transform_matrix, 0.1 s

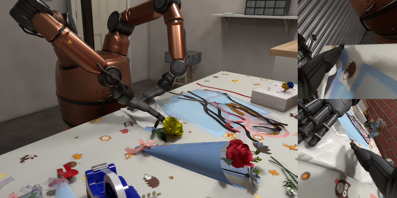R 488 -151 740, 1 1 -100, 69 72 1, 25, tips 47 87 62, 23 121 81, 3 129 85, -15 122 82. L 409 -30 733, -6 -12 -99, 44 89 -14, 25, tips 46 -87 62, 22 -120 81, 4 -129 86, -14 -122 82. Camera 1054 -745 1148, -62 70 -35, 74 67 1
right matrix: -0.721 0.693 0.009 0.488 0.693 0.721 0.006 -0.151 -0.002 0.011 -1.000 0.740; gripper: 0.025; thumb: 0.047 0.087 0.062; index: 0.023 0.121 0.081; middle: 0.003 0.129 0.085; ring: -0.015 0.122 0.082
left matrix: -0.897 0.439 -0.056 0.409 0.443 0.888 -0.124 -0.030 -0.005 -0.136 -0.991 0.733; gripper: 0.025; thumb: 0.046 -0.087 0.062; index: 0.022 -0.120 0.081; middle: 0.004 -0.129 0.086; ring: -0.014 -0.122 0.082

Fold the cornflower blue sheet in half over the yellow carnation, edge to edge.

right matrix: -0.721 0.693 0.003 0.488 0.693 0.721 0.001 -0.151 -0.002 0.003 -1.000 0.739; gripper: 0.024; thumb: 0.046 0.088 0.062; middle: 0.004 0.126 0.089
left matrix: -0.897 0.438 -0.065 0.405 0.443 0.886 -0.138 -0.039 -0.003 -0.153 -0.988 0.731; gripper: 0.024; index: 0.023 -0.120 0.081; middle: 0.004 -0.128 0.086; ring: -0.015 -0.121 0.083
